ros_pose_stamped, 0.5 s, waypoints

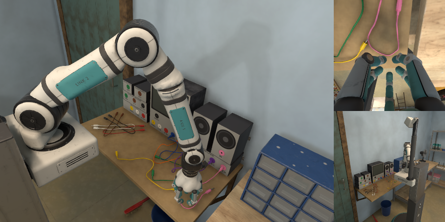R 391 -342 80, 1 -1 -100, -84 -55 -1, 33, tips 0 -25 147, 23 -8 147, 14 20 147, -14 20 147, -24 -8 147. Base. Camera -96 -623 853, 63 55 -55, 69 -72 7
pose: {position: {x: 0.3910, y: -0.3418, z: 0.0796}, orientation: {x: 0.880, y: -0.475, z: 0.007, w: 0.001}}
gripper: {position: 0.0332}
thumb: {thumb_x: 0.0000, thumb_y: -0.0246, thumb_z: 0.1465}
index: {index_x: 0.0234, index_y: -0.0078, index_z: 0.1471}
middle: {middle_x: 0.0141, middle_y: 0.0196, middle_z: 0.1472}
ring: {ring_x: -0.0144, ring_y: 0.0204, ring_z: 0.1465}
little: {little_x: -0.0237, little_y: -0.0075, little_z: 0.1468}
base: {forward: 0.0000, left: 0.0000, turn_left: 0.000}

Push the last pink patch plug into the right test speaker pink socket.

pose: {position: {x: 0.4488, y: -0.3527, z: 0.0760}, orientation: {x: 0.933, y: -0.331, z: 0.129, w: 0.050}}
gripper: {position: 0.0054}
thumb: {thumb_x: 0.0000, thumb_y: -0.0099, thumb_z: 0.1426}
index: {index_x: 0.0065, index_y: -0.0021, index_z: 0.1403}
middle: {middle_x: 0.0030, middle_y: 0.0043, middle_z: 0.1404}
ring: {ring_x: -0.0043, ring_y: 0.0050, ring_z: 0.1407}
little: {little_x: -0.0056, little_y: -0.0020, little_z: 0.1409}
base: {forward: -0.0002, left: -0.0001, turn_left: 0.000}
